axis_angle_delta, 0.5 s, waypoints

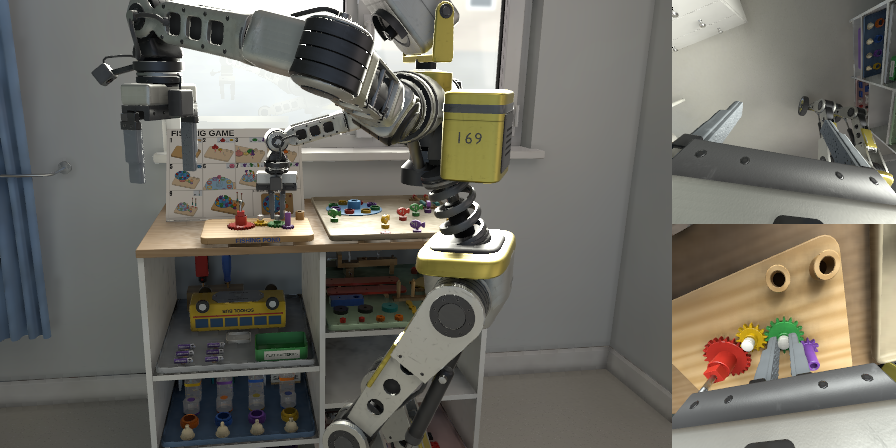R 514 -276 812, 1 0 -100, -92 -40 -1, 15. L 308 466 1061, 0 0 -100, 0 -100 0, 110. Base. Camera -246 1175 1197, 36 -90 -24, -93 -37 1

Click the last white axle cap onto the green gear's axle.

right position: 0.0 0.0 -1.1; rotation: 0.54 0.84 0.04 0.6; gripper: 0.0
left position: 0.0 0.0 0.0; rotation: 0.64 0.76 -0.04 0.1
base: -0.1 0.0 0.0
